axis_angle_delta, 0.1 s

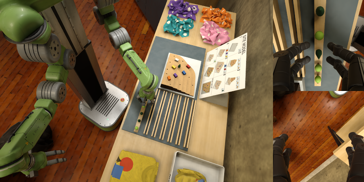R 268 -550 222, 0 0 -100, 54 84 0, 126, tips 18 -74 147, 18 74 147, -18 74 147, -18 -74 147. L 454 21 64, 0 0 -100, -97 -26 0, 36, tips 19 26 146, 18 -26 147, -18 -26 146, -18 27 147. Base. Camera 608 -349 1028, -22 37 -90, 84 55 1

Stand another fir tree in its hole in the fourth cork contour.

right position: 0.0 0.0 0.0
left position: 0.0 0.0 -0.1; rotation: 0.94 0.09 -0.32 0.2; gripper: 3.7; thumb: 0.0 0.0 0.0; index: 0.0 0.0 0.0; middle: 0.0 0.0 0.0; ring: 0.0 0.0 0.0
base: 0.0 0.0 0.0
